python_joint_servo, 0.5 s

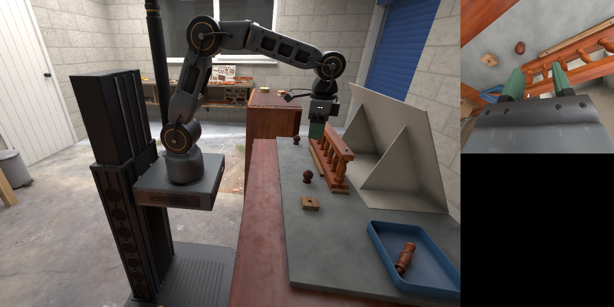R joints 4 13 94 0 71 15, 501 -26 170, 1 1 -100, 33 94 1, 50. Torso joints 497. Base. Camera 316 -665 398, -11 89 -44, 99 13 0
arm.servo_j([0.062, 0.235, 1.649, 0.007, 1.247, 0.269])
arm.gripper.move(0.050)
torso.move(0.497)
base.move(0.000, 0.000, 0.000)

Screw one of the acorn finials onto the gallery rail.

arm.servo_j([0.160, 0.276, 1.820, -0.001, 1.041, -0.551])
arm.gripper.move(0.058)
